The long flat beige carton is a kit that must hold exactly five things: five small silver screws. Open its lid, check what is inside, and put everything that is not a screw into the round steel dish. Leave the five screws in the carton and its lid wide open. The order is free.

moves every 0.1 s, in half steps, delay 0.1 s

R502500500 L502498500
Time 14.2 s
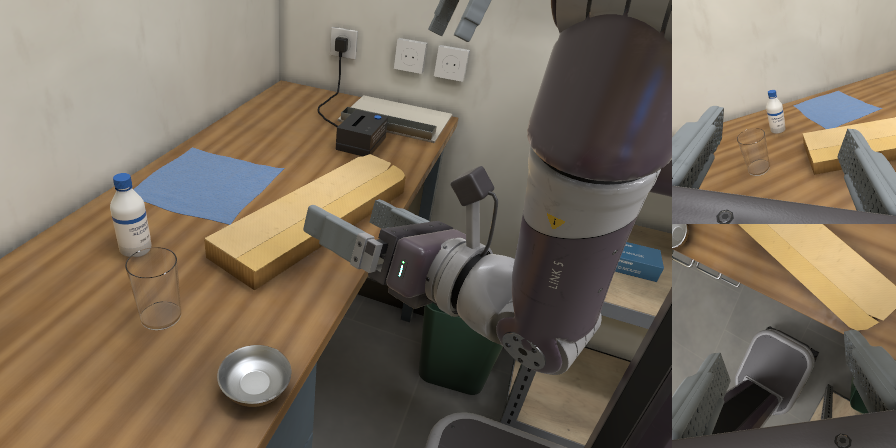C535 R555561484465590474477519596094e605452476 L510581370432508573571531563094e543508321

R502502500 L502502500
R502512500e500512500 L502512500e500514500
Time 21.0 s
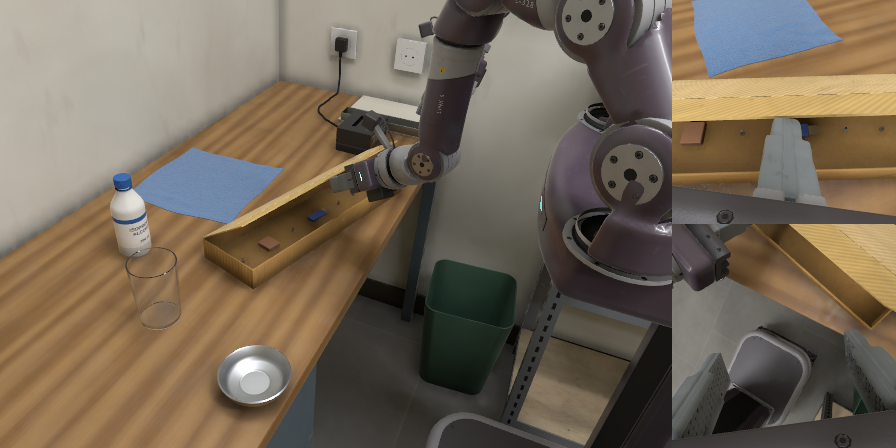C535 R556602485465590474477519595094e605492476 L509627467438558553573517566000e554527425

L461456534
L461466534
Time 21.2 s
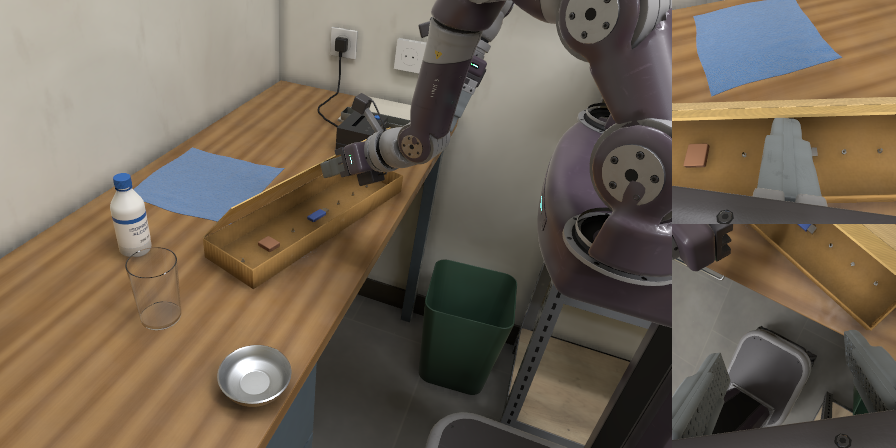C535 R555602485465590474477519595094e605492476 L504622470438558553573517566000e553523423

L459472536
L459478536
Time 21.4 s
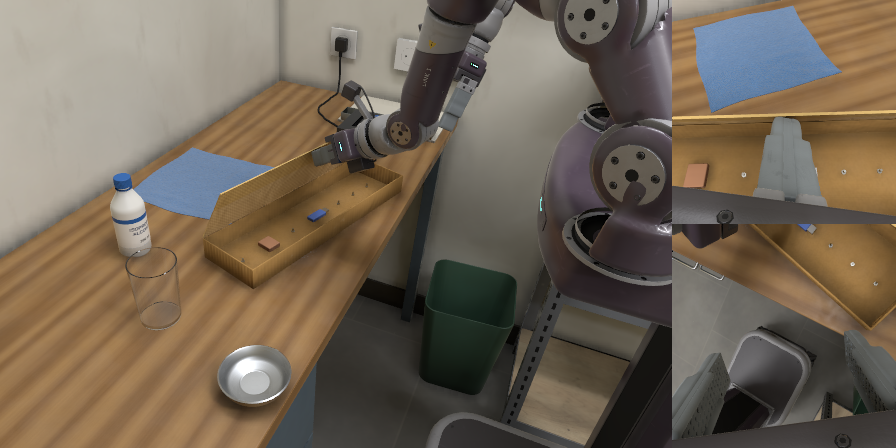C535 R555602485465590474477519595094e605492476 L500619474438558553573517566000e553522422

L457484537
L457490537
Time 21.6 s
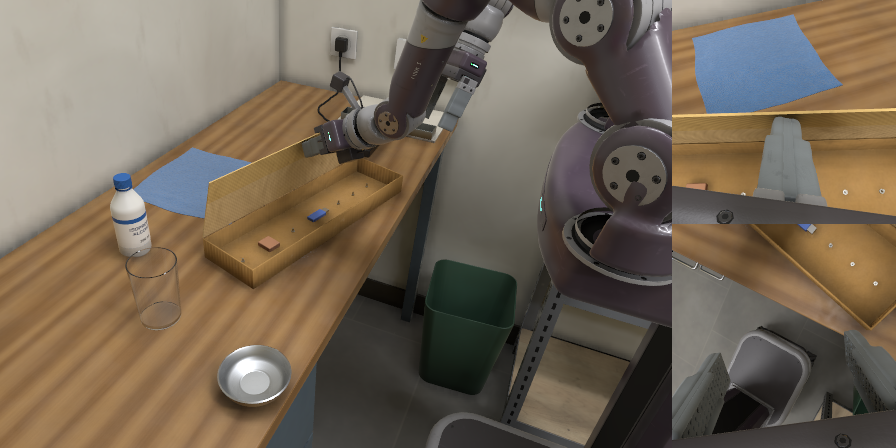C535 R556602485465590474477519596094e605492475 L495617479438558553573517566000e551522422

L454496539
L452506540
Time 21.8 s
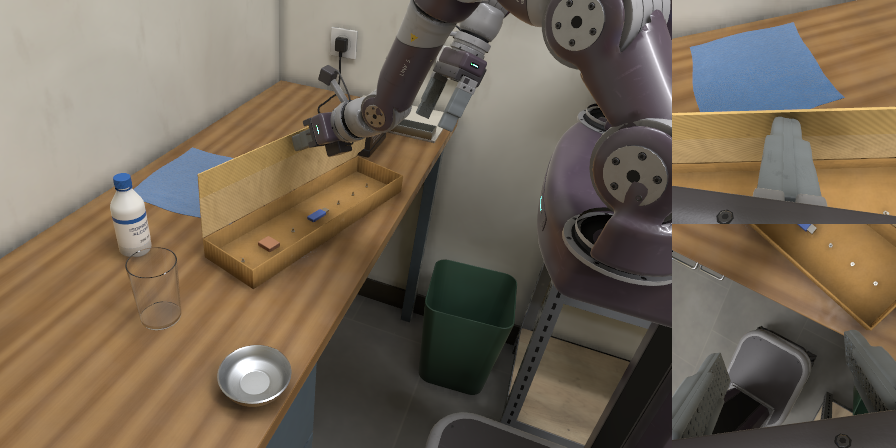C535 R556602485465590474477519596094e605492475 L490617483438558553573517566000e550523423

L451514542
L454524541
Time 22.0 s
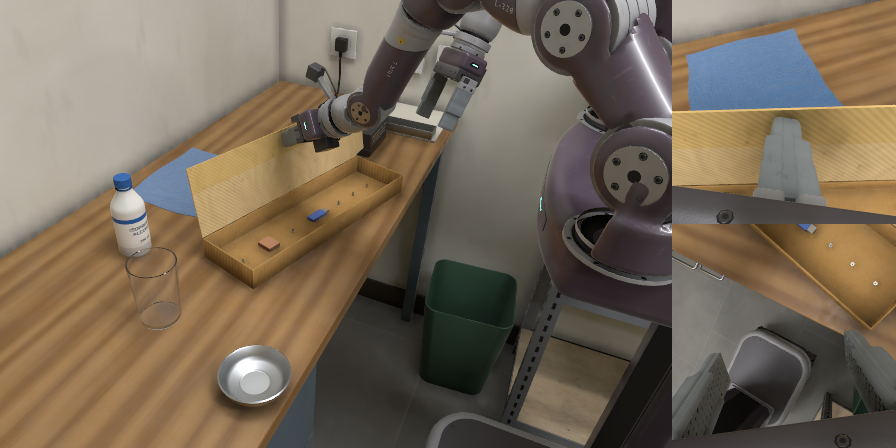C535 R556602485465590474477519596094e605492475 L484618488438558553573518566000e547527425

L454534539
L462538532
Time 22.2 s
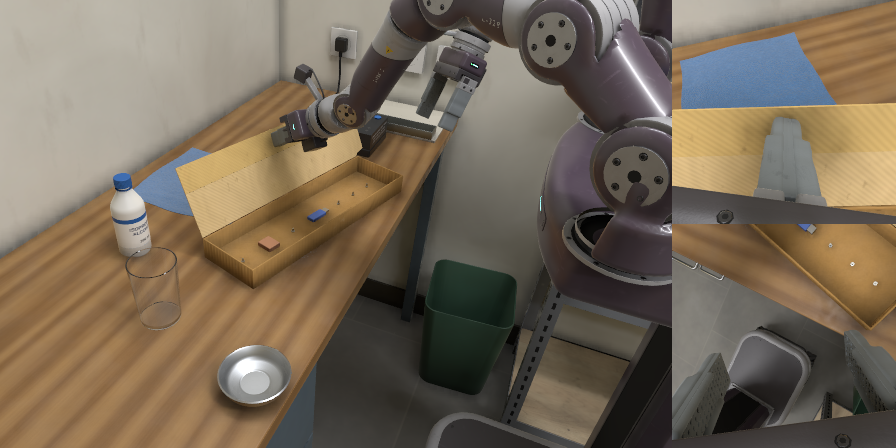C535 R556602485465590474477519596094e605492475 L479621493438558553573518566000e545532427

L472538524502500500500
L482528514
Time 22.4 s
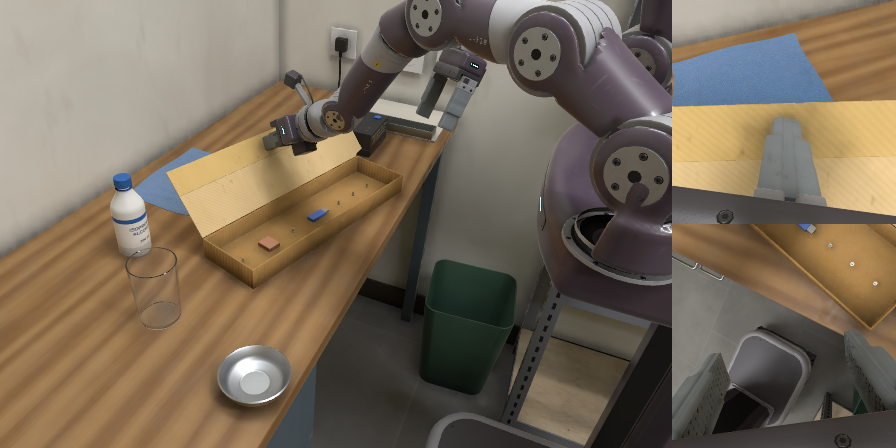C535 R555602485465590474477519596094e605492475 L475625496438558553573517566000e543539428

L488518508
L496508501
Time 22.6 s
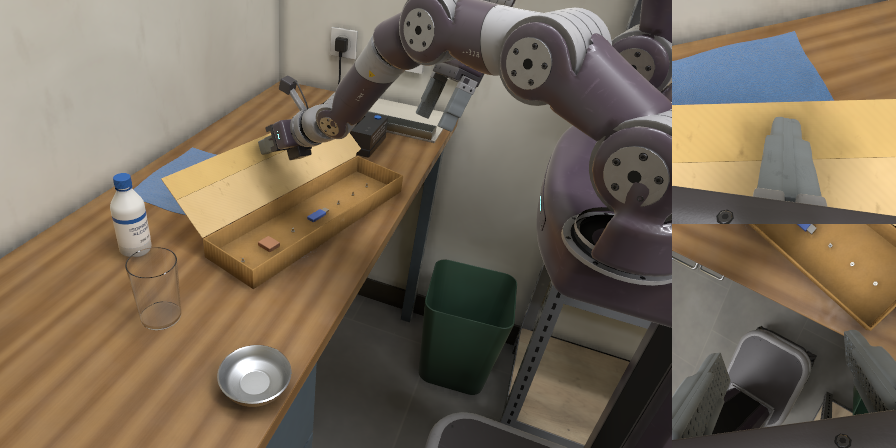C535 R555602485465590474477519595094e605492475 L473628498438558553573517566000e541544429

hold
hold
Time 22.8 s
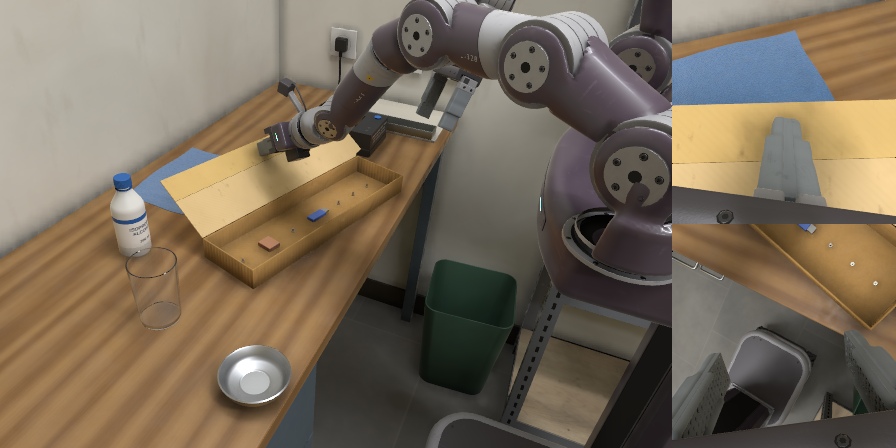C535 R556602485465590474477519595094e605492475 L472629498438557553573517566000e541546430

hold
hold
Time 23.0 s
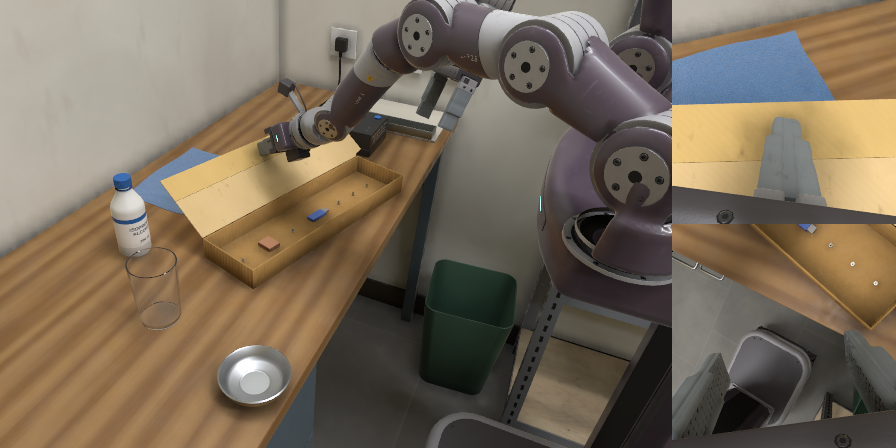C535 R556602485465590474477519595094e605492475 L472629498438557553573517566000e541546430

hold
L501496496
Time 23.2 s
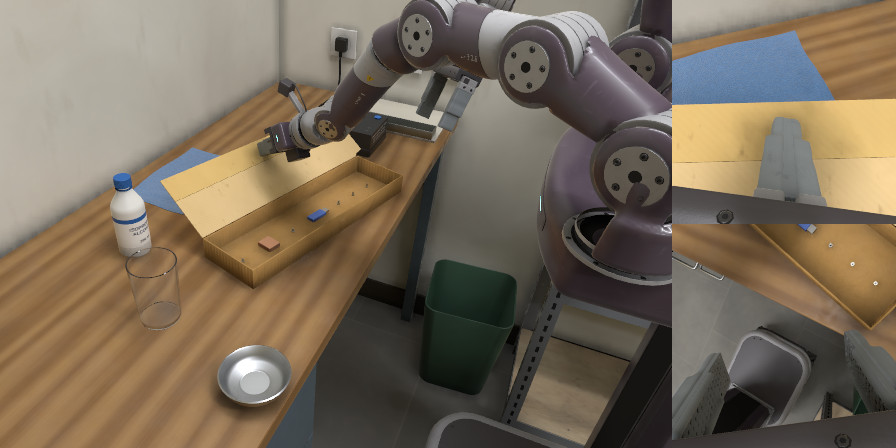C535 R556602485465590474477519595094e605492475 L472629498438557553573517566000e541546430

hold
hold
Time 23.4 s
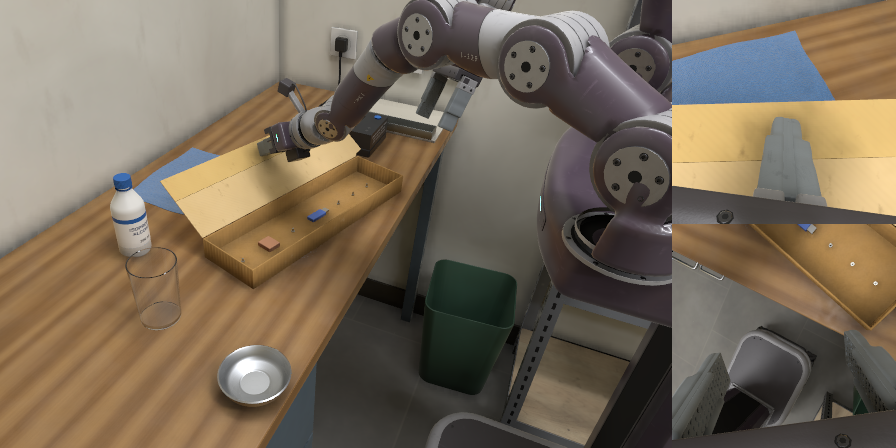C535 R556602485465590474477519595094e605492475 L472629498438557553573517566000e541546430

L503498497
hold
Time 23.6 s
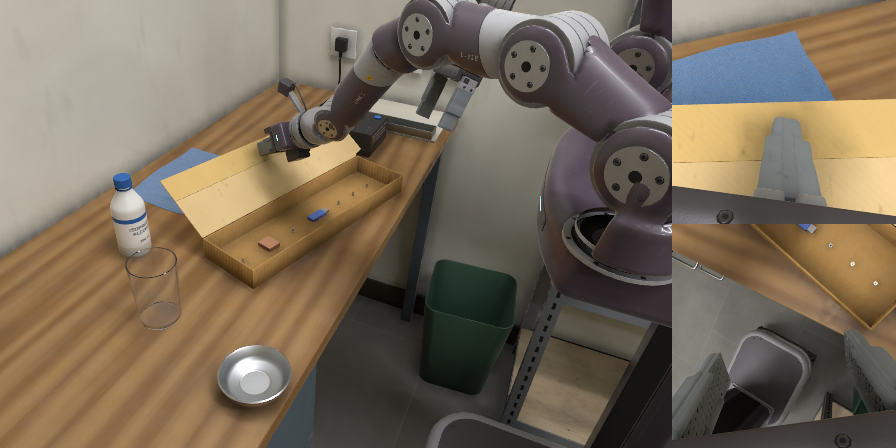C535 R556602485465590474477519595094e605492475 L472629498438557553573517566000e541546430

L503496497
L508488492
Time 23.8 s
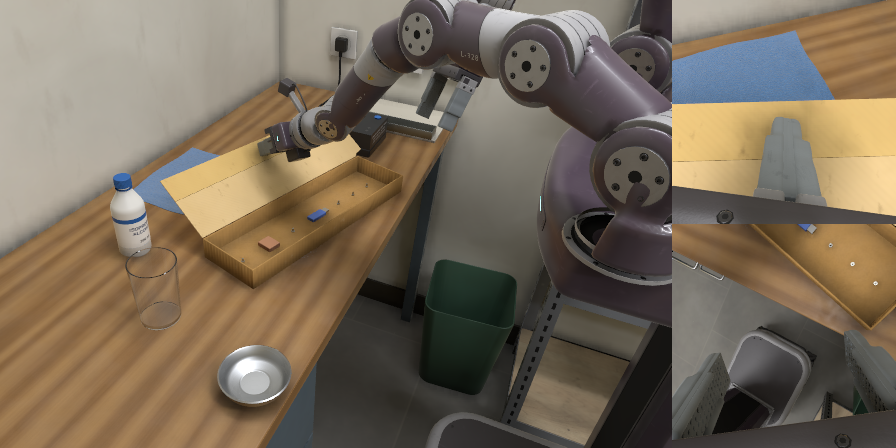C535 R556602485465590474477519595094e605492475 L473629498438557553573517566000e541546430

L516476483
L530458468500498500500
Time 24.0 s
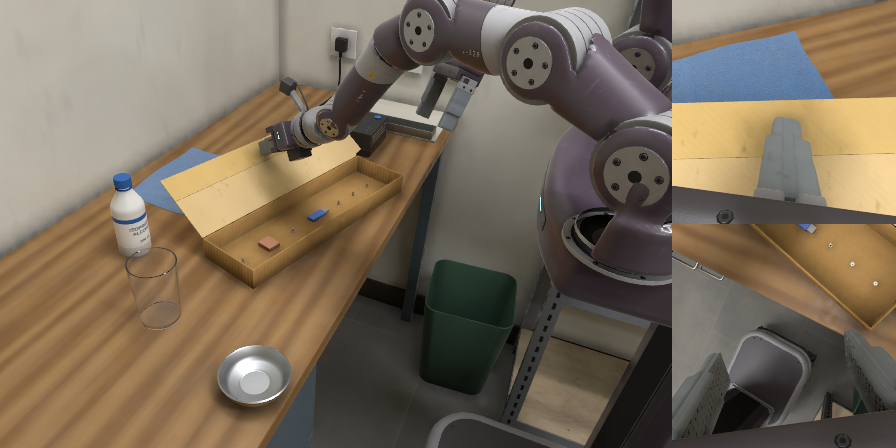C535 R555602485465590474477519595094e605492475 L474627496438557553573517566000e542542429

L542446452500496500510
L540448431502488500508
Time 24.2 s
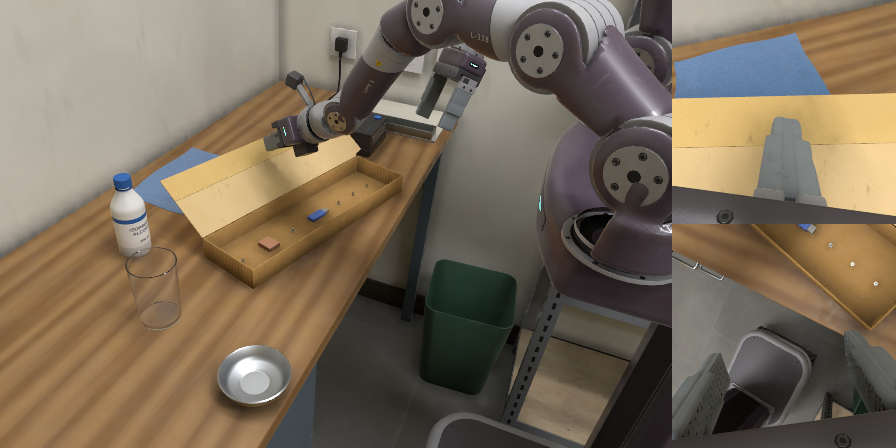C535 R555602485465590474477519595094e605492475 L477622493437557553572517567000e543539428

R499498496 L532458411502478498512
R488504491500498502500 L525468397502470498500
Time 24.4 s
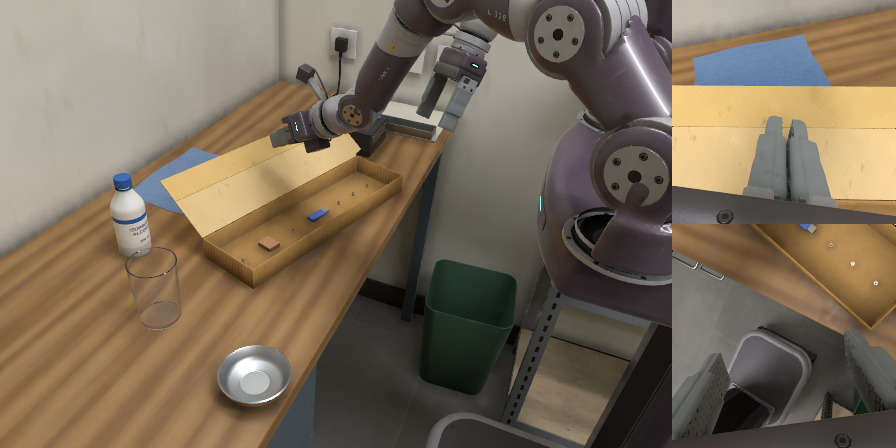C535 R556602485465590474477519595094e605492475 L482617485434556550569516571006e546530425

R472510486499494506492 L519474389502466498510
R448522476500488510500 L518476385502464498500
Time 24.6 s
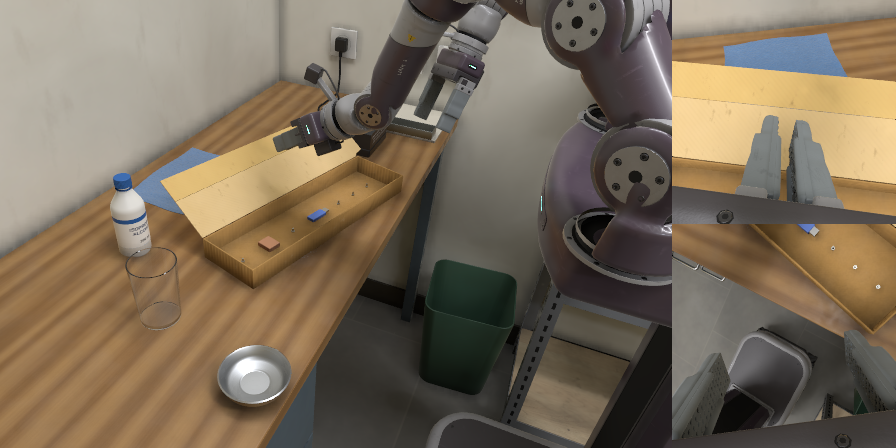C535 R554602484464589473476519595094e604492476 L484614474430556543560515578020e548523422

R426530465499484514490 L518476383502464500506
R415534458498480518500 L520478384502464500500
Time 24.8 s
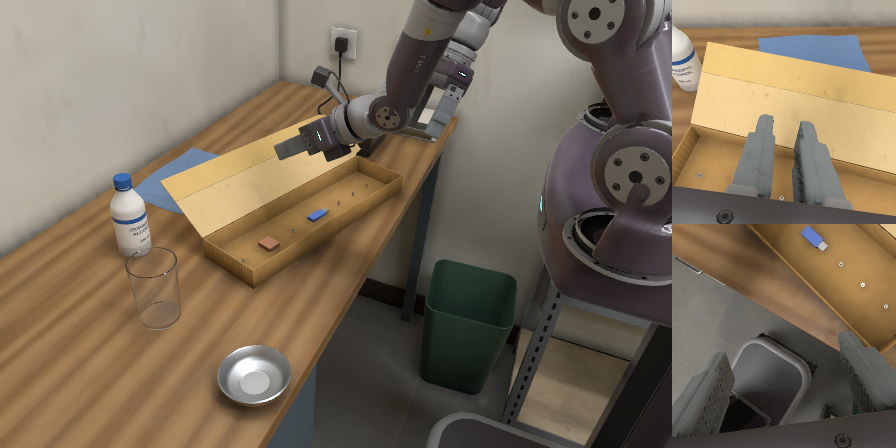C535 R547605481462588471470518594080e600495477 L486611462425556535550514586026e551518419

R409536457496480520494 L521478382502462498507
R407536457496480520500 L521476382502462498500e514464472
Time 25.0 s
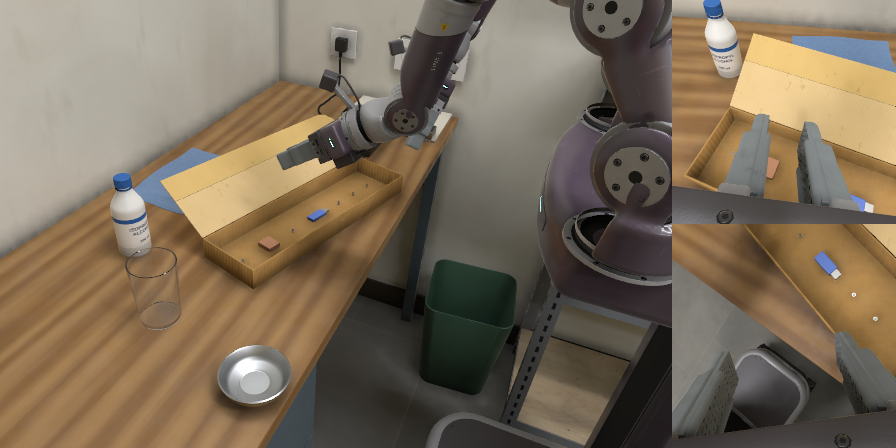C535 R537609477459585466461517591074e593500478 L489609450421556526539512591033e553514415

R407536457498480520493 L522476384504462501507e512466474
R409536457497480522500 L522476384504464501500e511470472
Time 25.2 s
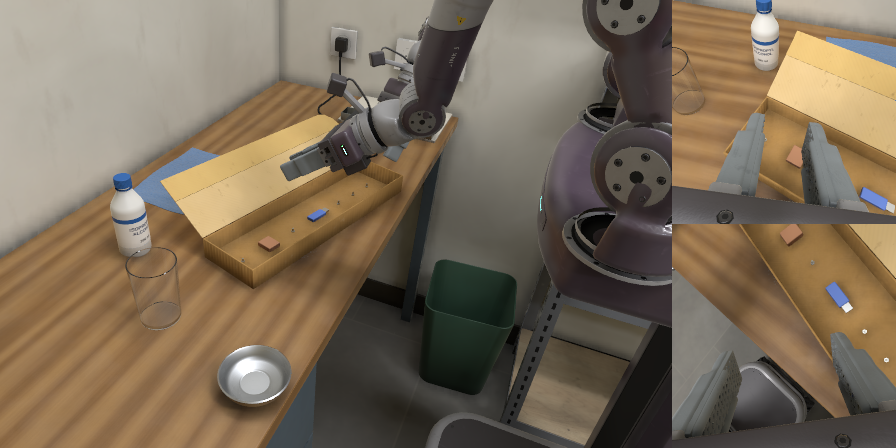C535 R527614472457582462453516587067e586506478 L491606438419556516526511596040e554510412

R409536457497480522494 L522476384502464500507
R408536455498480520500 L522476384502462500500
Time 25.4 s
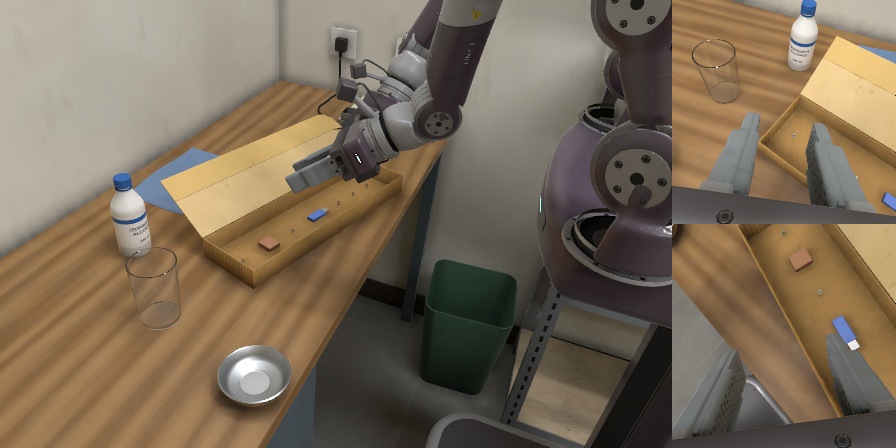C535 R517618468454578457446513583061e580513478 L493604426417556506514509599047e556506408

R407536457498480520494 L524478383502462498507
R407536457497478522500 L524478383502462498500
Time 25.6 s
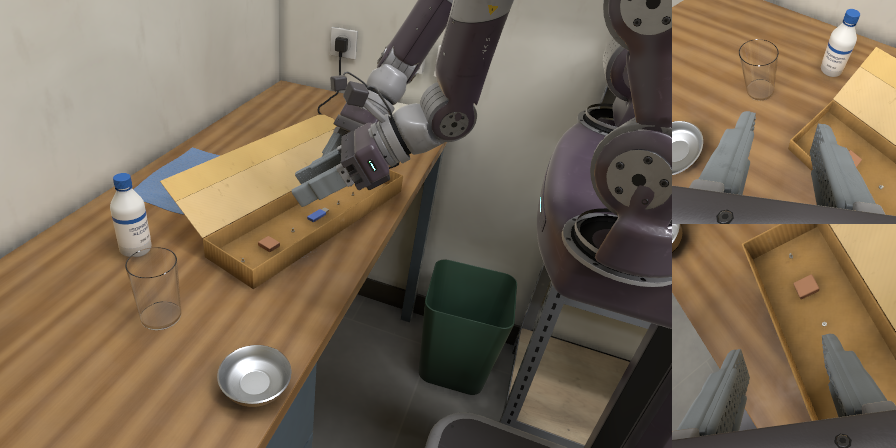C535 R507622463453575453438510578055e573520477 L496601413417556496500508600054e557503404

R411536457495480521495 L526476385502462500506
R420532463496482518500 L528476385502462500500
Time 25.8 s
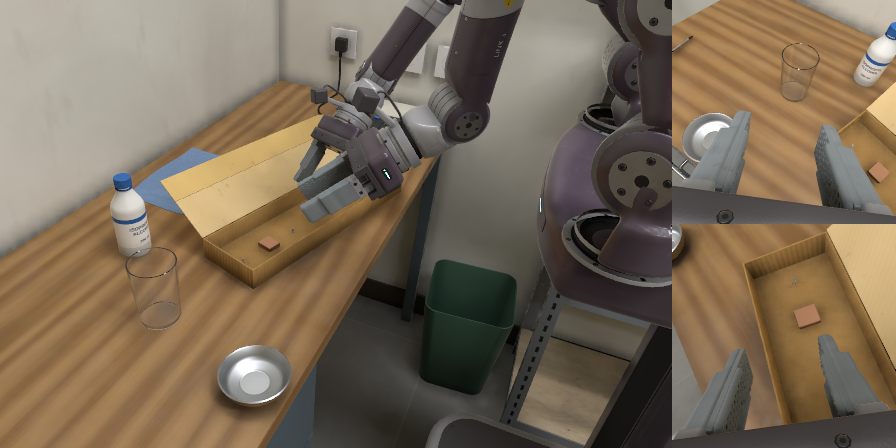C535 R497626458452570448431506572050e566529476 L498599401419557486487507599060e559500400

R431526468498486516500 L528478385502464498507
R452516477499490512500 L528478385504464499500
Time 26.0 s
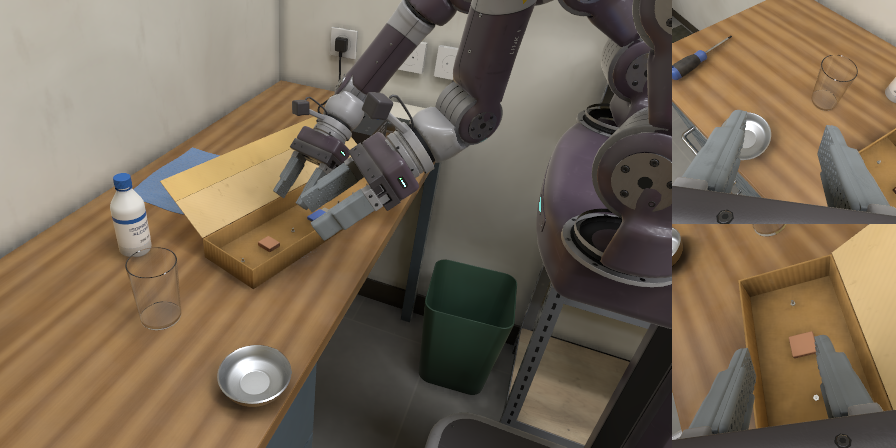C535 R488630454452567444426503568050e561537475 L501597389422557476474505597067e560497395

R472508486498494508500 L530476386504462501507
R489502493499498506500 L530476386502462500500
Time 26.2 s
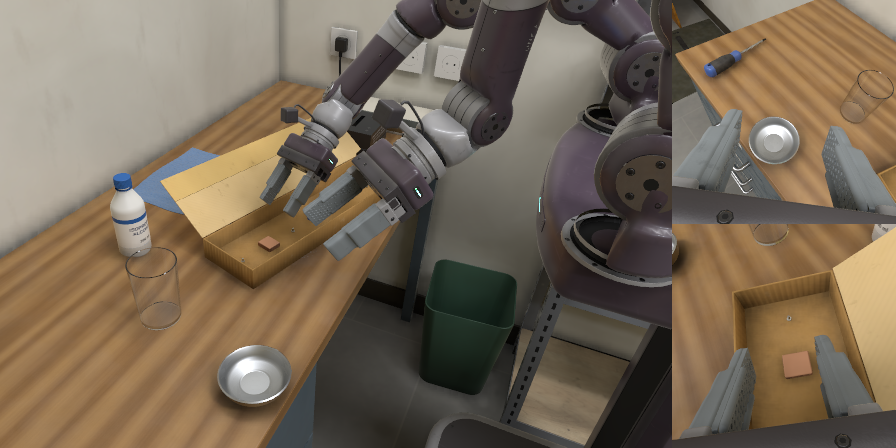C535 R484632452451565442424501565050e558543474 L504594377425558467462503593074e562494389

R498500500 L529476388502462498507
L531476388502462498500
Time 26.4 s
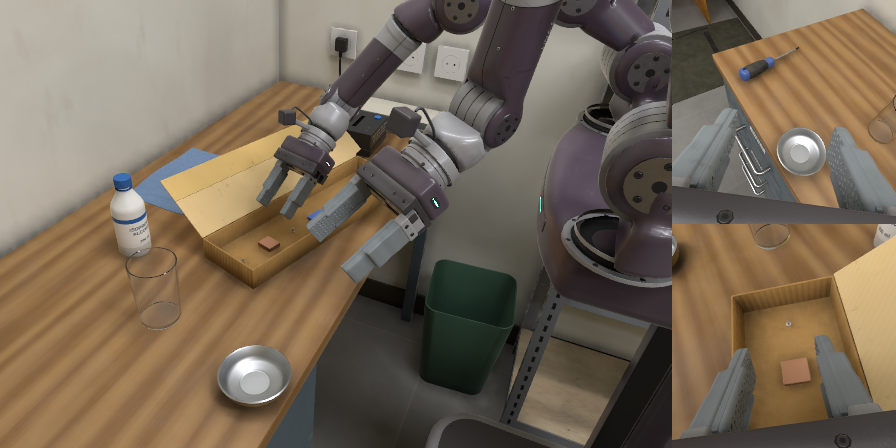C535 R483632451451564441423500564050e558545474 L507592365431559458450502587081e564492383

L531476388502462500507
L531476388502462500500
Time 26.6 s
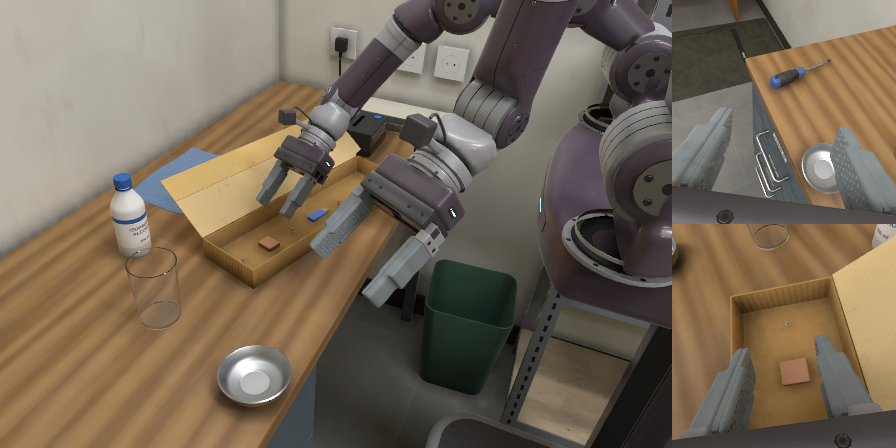C535 R483632452450564442424500565050e558545474 L510590353437560450439502579088e567490378

L531476390502464500505
L529478400502468498500
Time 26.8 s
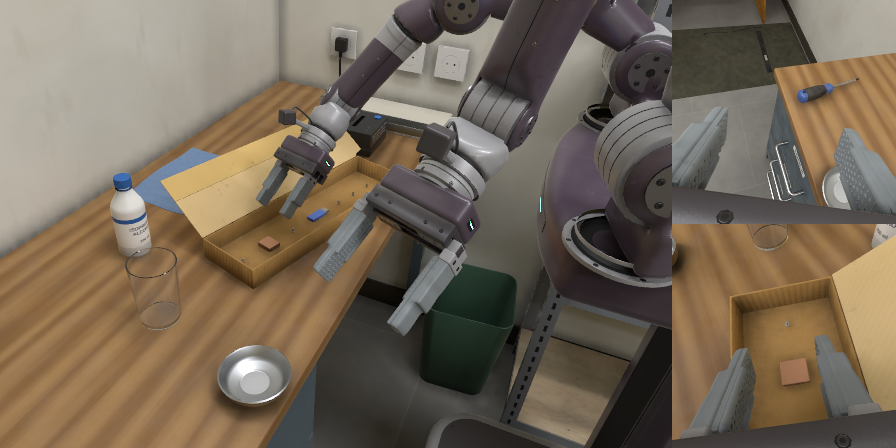C535 R482632452450564442424500565050e558545474 L513587341444560443429501571093e570488373

L525480415502472498500
L520486441500478500500
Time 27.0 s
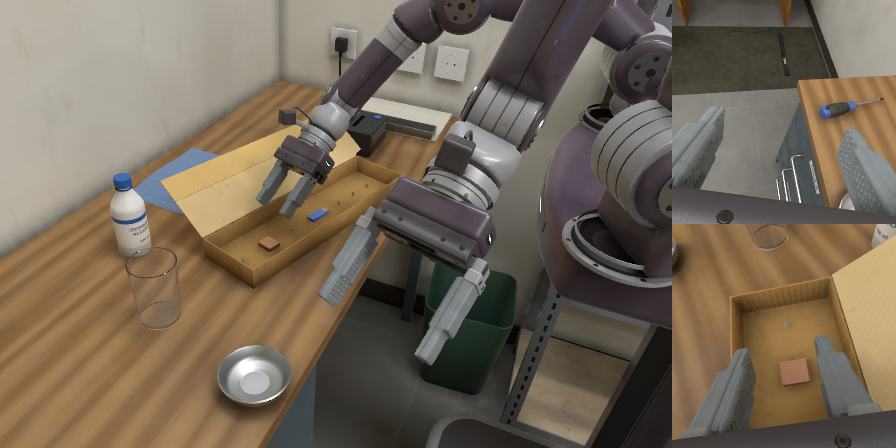C535 R482632452450564442424500565050e558545474 L516585330451562439422500563093e573487369

L512490464500486500500
L506494483
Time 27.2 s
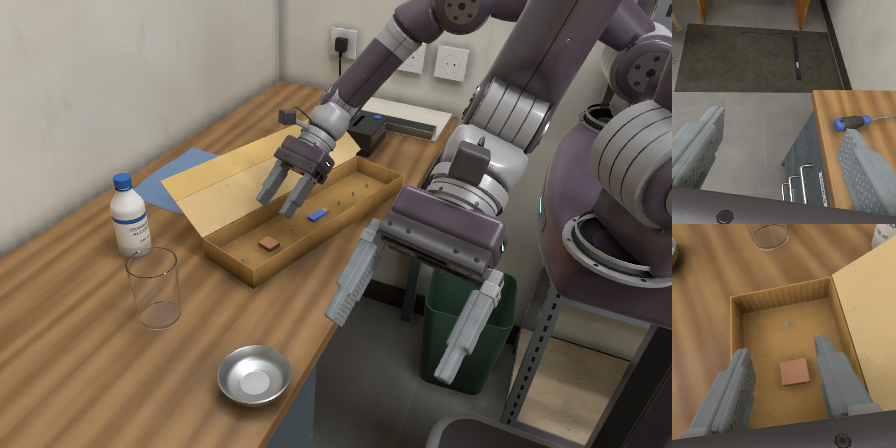C535 R482632452450564442424500565050e558545474 L517584325455562436418500557093e574486368

hold
L504498499498498502500
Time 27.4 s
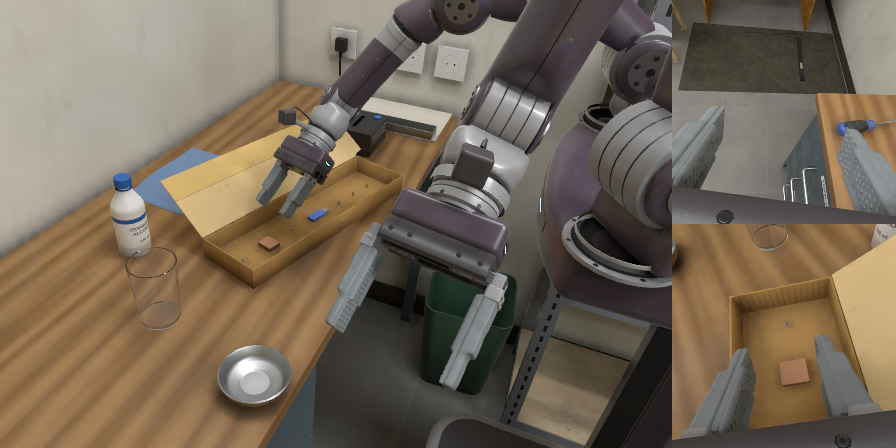C535 R482632452450564442424500565050e558545474 L517584324456562435417500556093e574486367

hold
L502498500500500500500
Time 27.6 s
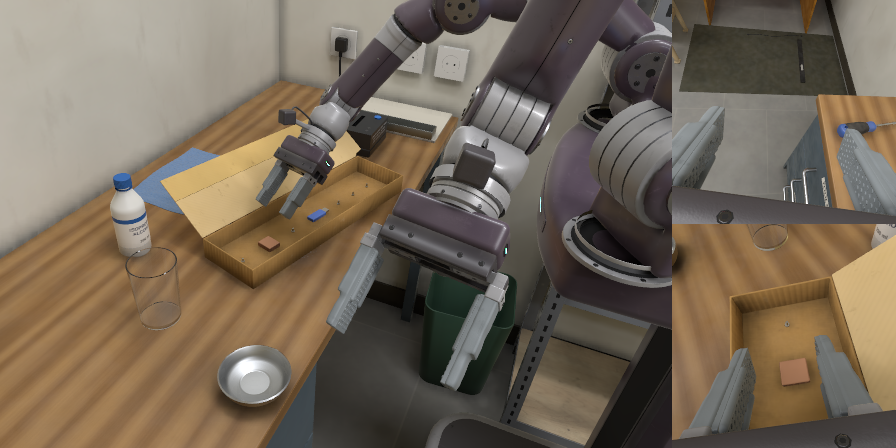C535 R482632452450564442424500565050e558545474 L518584323456561434417500555093e574486367

hold
hold
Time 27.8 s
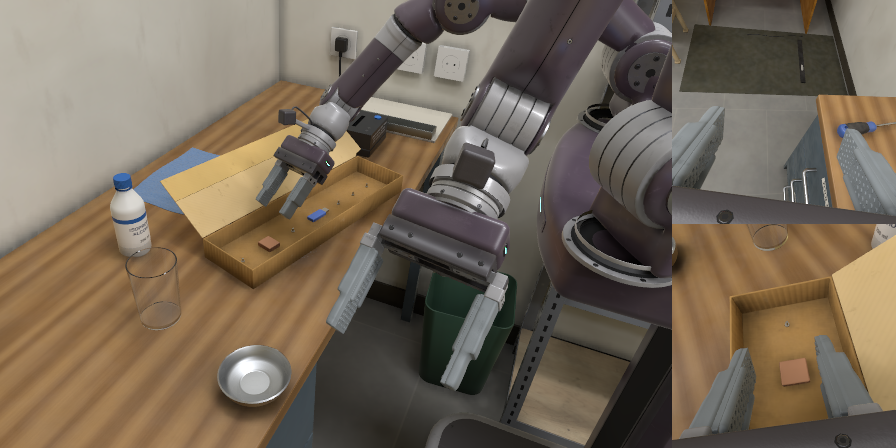C535 R482632452450564442424500565050e558545474 L517584323456562435417500556093e574486367

hold
hold
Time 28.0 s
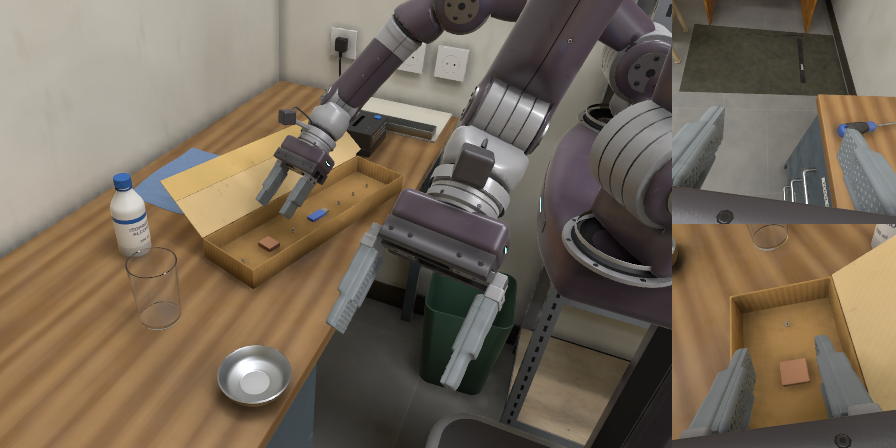C535 R482632452450564442424500565050e558545474 L517584323456562435417500556093e574486367

R502496500 L503498503
hold
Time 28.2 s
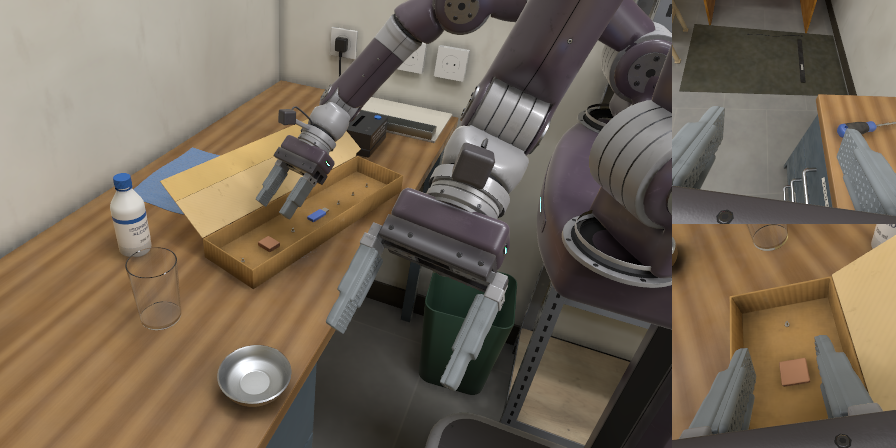C535 R482632452450564442424500565050e558545474 L517584323456562435417500556093e574486367

hold
hold
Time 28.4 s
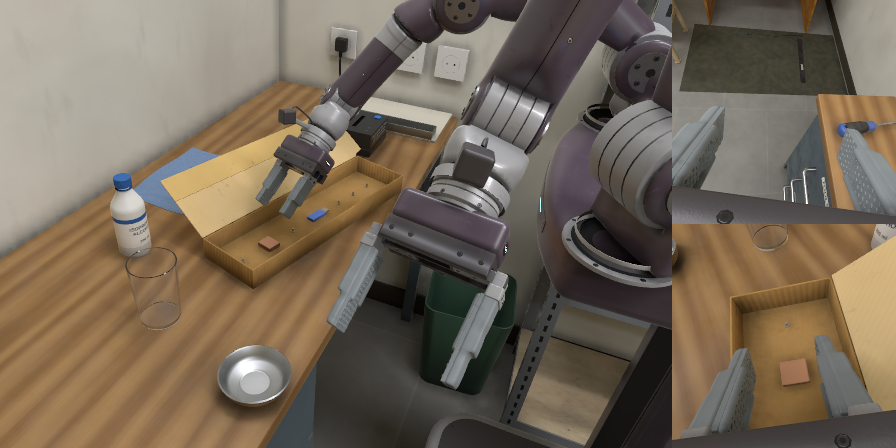C535 R482632452450564442424500565050e558545474 L518584324456562435417500556093e574486368

R500510498
R497526495
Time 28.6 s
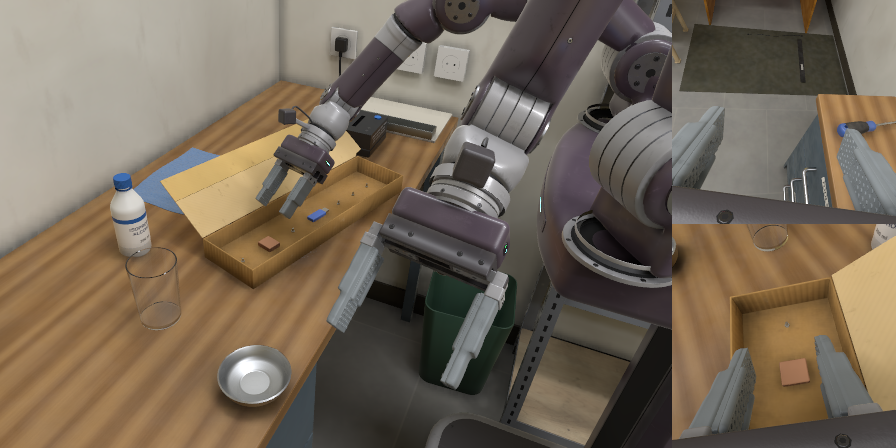C535 R482632452450564442424500565050e558545474 L518584324456562435417500556093e574486368

R494550492
R490564492
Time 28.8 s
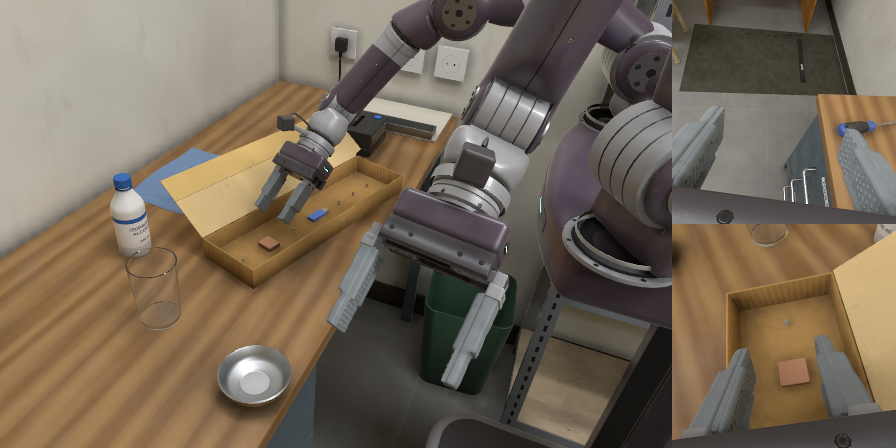C535 R482636451450564442424500565050e557548474 L518584324456562435417500556093e574486368

R492558492
R497542493
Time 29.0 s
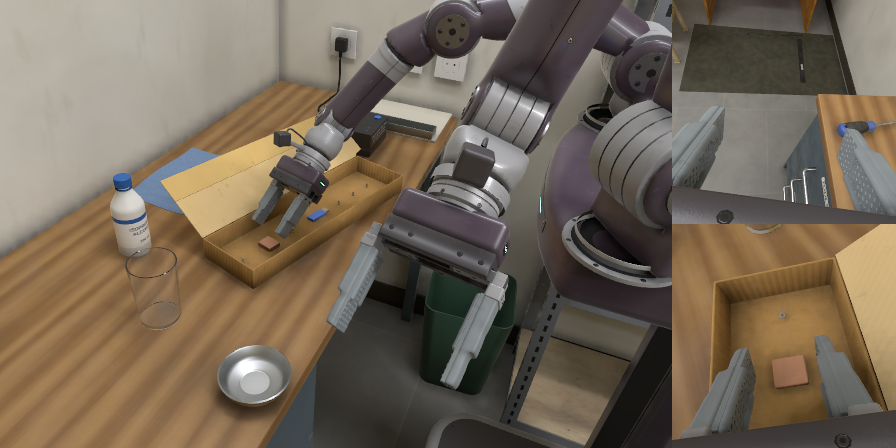C535 R480644450451564441424500565050e555555474 L518584324456562435417500556093e574486368

R499524496 L504498501
R500512498
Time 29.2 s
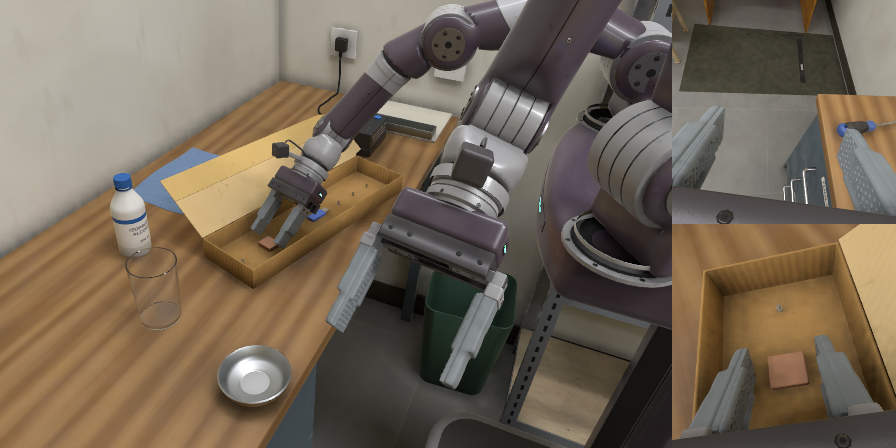C535 R480648449451564441424500565050e555559473 L517584324456562435417500556093e574486368

R502504498500500500500
R502500500
